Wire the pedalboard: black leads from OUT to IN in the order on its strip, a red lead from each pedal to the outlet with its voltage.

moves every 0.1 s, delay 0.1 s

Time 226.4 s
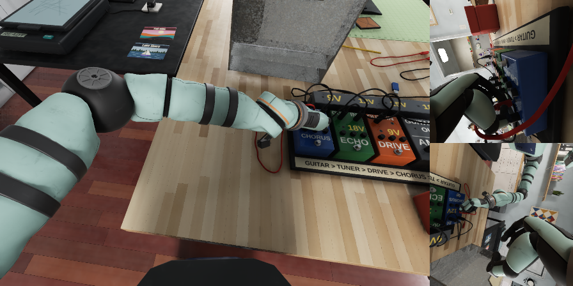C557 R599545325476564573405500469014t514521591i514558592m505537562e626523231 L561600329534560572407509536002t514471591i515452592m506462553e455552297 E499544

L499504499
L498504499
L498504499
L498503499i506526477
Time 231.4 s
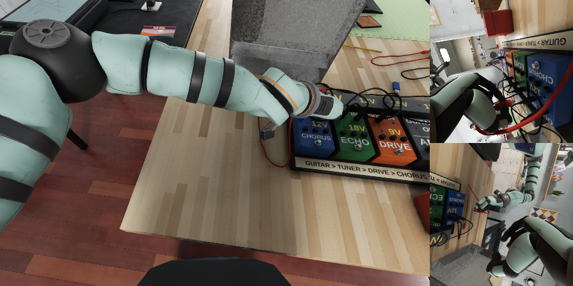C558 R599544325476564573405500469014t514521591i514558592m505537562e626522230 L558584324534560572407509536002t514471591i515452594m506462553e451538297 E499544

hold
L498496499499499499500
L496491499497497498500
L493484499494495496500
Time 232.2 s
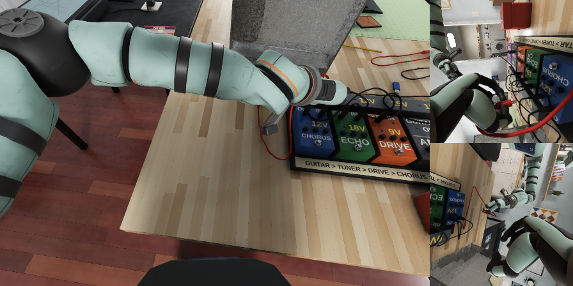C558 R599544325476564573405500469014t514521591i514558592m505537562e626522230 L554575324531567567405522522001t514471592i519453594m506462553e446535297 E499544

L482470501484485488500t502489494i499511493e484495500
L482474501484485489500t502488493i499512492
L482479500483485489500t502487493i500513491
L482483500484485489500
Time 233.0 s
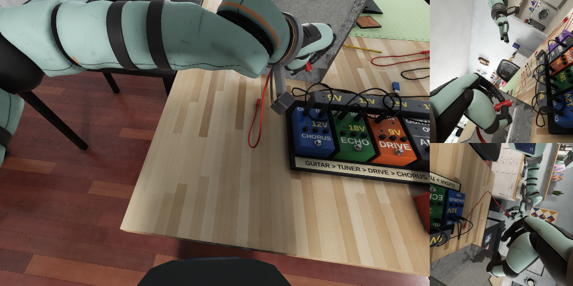C558 R599545325476564573405500469014t514521591i514558592m505537562e626523230 L539558325532585542422548461002t514471591i515453593m506462553e432535298 E499544

L481505500483485489500
L481510500484485489500t501492497
L481514501484485489500
L482518500484485489500
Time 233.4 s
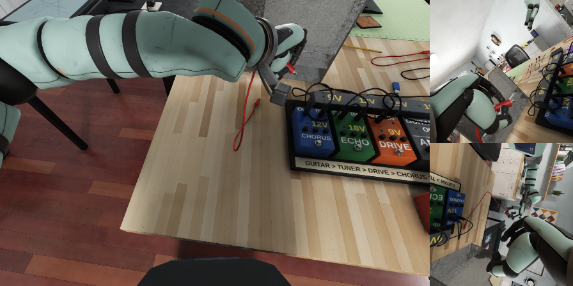C558 R599545325476564573405500469014t514521591i514558592m505537562e626523230 L530561325540588526445546430002t513472591i515453593m506462553e424543297 E499544

L481523500484485489500t501492496i502509495
L481527501483485489500t501491496e486524496
L481531500483486489500e487526494
L481535500484485489500e487531492
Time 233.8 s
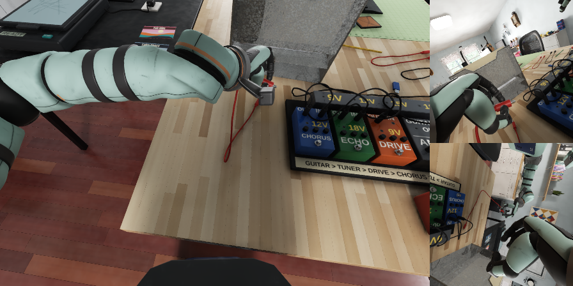C558 R599545325476564573405500469014t514521591i514558592m505537562e626523230 L523571325549586515467534412002t513471591i516453593m506462553e420551296 E499544

L481540500484485489500i501509494e487535490
L482543500484486490500
L483545500486487491500
L486544499489490493500
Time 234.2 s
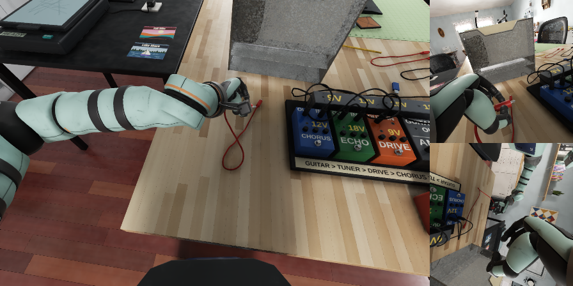C557 R599545325476564573405500469014t514521591i514558592m505537562e626523230 L515591326561579506495511401002t513471591i515453593m506462553e412571290 E499544

L490542499492493495500e495529486
L494538499495495497500e498523489
L497532499498498498500e500519491
L499526499e501515492
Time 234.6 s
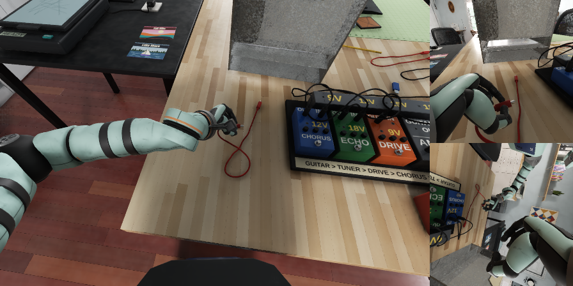C557 R599545325476564573405500469014t514521591i514558592m505537562e626523230 L512608326566575504505501400002t513471591i515453593m506462553e411580286 E499544

L499520499
L499515499
L499510499
L499506499t500491496i502510494
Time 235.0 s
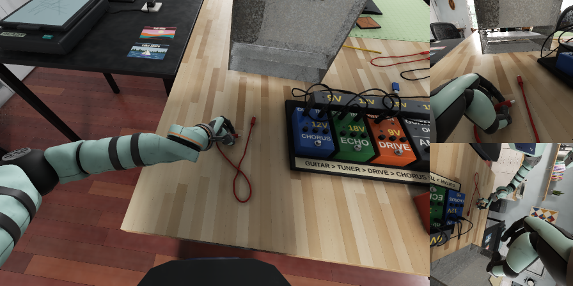C557 R599545325476564573405500469014t514521591i514558592m505537562e626523230 L511618326567574504505500400002t513471591i515453593m506462553e411586282 E499544

L499502499
L499501499
Lt500490495i502511493
Lt501489494i503512492
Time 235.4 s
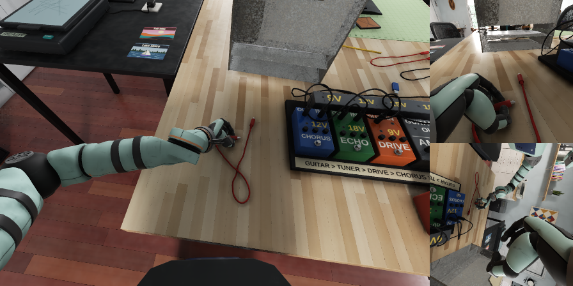C557 R599545325476564573405500469014t514521591i514558592m505537562e626523231 L511620326567574504505500400001t513471591i515453593m506462553e411587282 E499544

Lt501488494i501513492
Lt501487494
Lt502489495i502511493
Lt501496498i500504498
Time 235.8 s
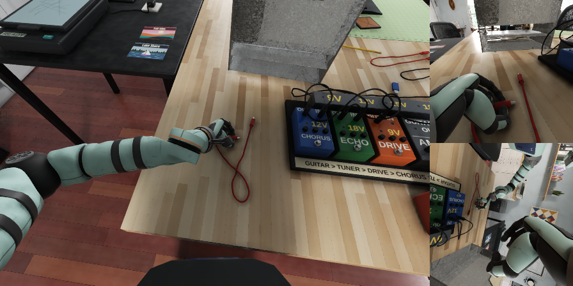C557 R599545325476564573405500469014t514521591i514558592m505537562e626523231 L511620326567574504505500400001t512471591i517453593m506462553e411587282 E499544

Lt500501500i500499500
hold
Lt500502500i500498500
Lt500503500i500497500
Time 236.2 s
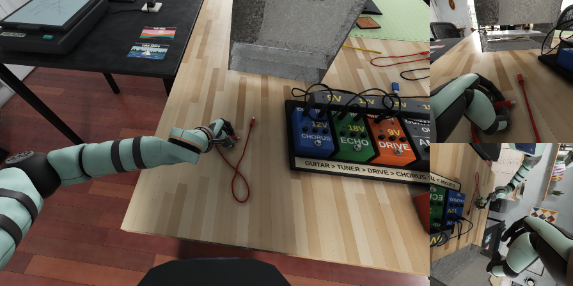C557 R599545325476564573405500469014t514521591i514558592m505537562e626523231 L511620326567574504505500400003t512472591i516452593m506462553e411587282 E499544

Lt500506501i500494499m500500501
Lt500509500i499491499m500501504
Lt501509500i499494499m500502506
Lt501508500m500501506
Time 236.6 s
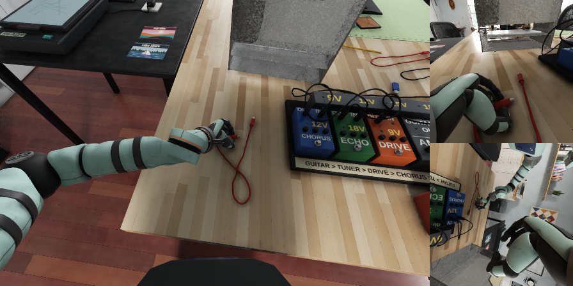C557 R599545325476564573405500469014t514521591i514558592m505537562e626523231 L511620326567575504505500400012t513478590i515444592m506463555e411587282 E499544

Li499500500m500500505
Lt501499500m499500505
Lt501495500m499500503
Lt500494500m499499503
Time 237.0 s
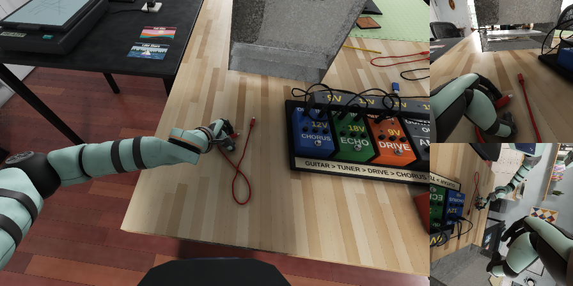C557 R599545325476564573405500469014t514521591i514558592m505537562e626523231 L511620326567575504505500400018t514484590i514443592m506464560e411587282 E499544

Lt500496500m500499503
Lm500499503
Lm500499504
hold
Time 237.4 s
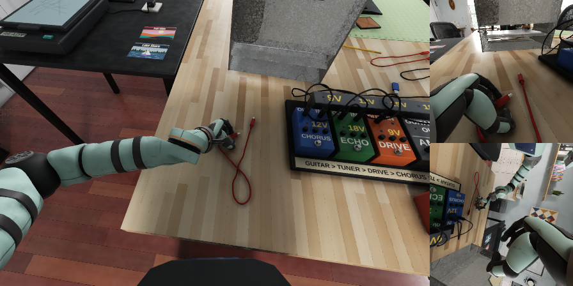C557 R600545325476564573405500469014t514521591i514558592m505537562e626523231 L511620326567575504505500400012t514478590i514443592m505463562e411587282 E499544

hold
hold
Lm500500502
L500500500500498500500
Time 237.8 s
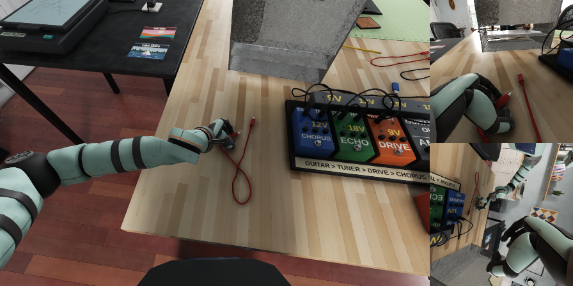C557 R600545325476564573405500469014t514521591i514558592m505537562e626523231 L511620326566575504505500400012t514478590i514443592m505463563e411587282 E499544

L499501501500494500500
L499501501500491500500
L499502501500489499500
L498501501500491499500
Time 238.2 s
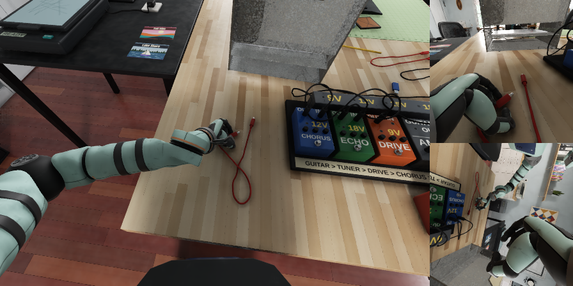C557 R600545325476564573405500469014t514521591i514558592m505537562e626523231 L511620327566575509513500401012t514478590i514443592m505464563e413589281 E499544

L499501499
Le502499502
Lm500500499
Lt500496500i500505500m500500498
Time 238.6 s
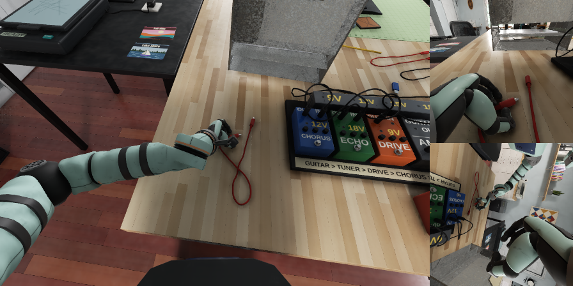C557 R599545325476564573405500469014t514521591i514558592m505537562e626523231 L510620327565574514521500402012t514477590i514443591m505463564e414591280 E499544

hold
Lt500496500
Li501505500
hold
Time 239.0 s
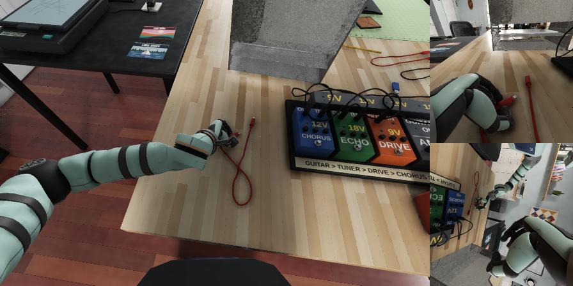C557 R599545325476564573405500469014t514521591i514558592m505537562e626523231 L511620327565574514521500402007t515474590i515447591m505463562e414591280 E499544

Lt500498500i501505500
Lt500502500i500501500
Lt500499499i500503499m500500499
Lt500494497i501506496m500500497
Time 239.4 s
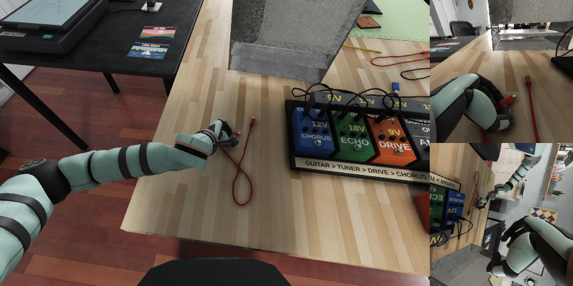C557 R599545325476564573405500469014t514521591i514558592m505537562e626523231 L511620327565574514521500402004t515474590i516451592m505463562e414591280 E499544

Lt500490496i501509495
L499499499m500500497
Lt501490496i502509496m500500497
hold
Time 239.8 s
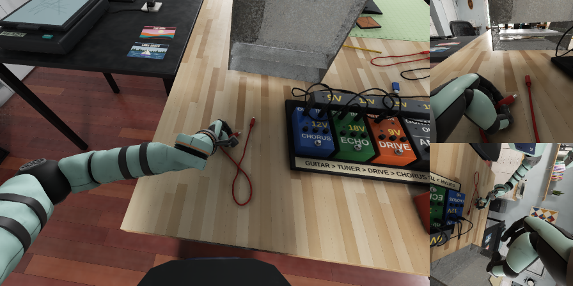C557 R599545325476564573405500469014t514521591i514558592m505537562e626523231 L511620327565574514521500402002t515472589i515452590m505463559e414591280 E499544

Lt501492497i502508496m500500497
Lt501496499i500505497
Lt500497500i499504498m500500498
Lm500500498
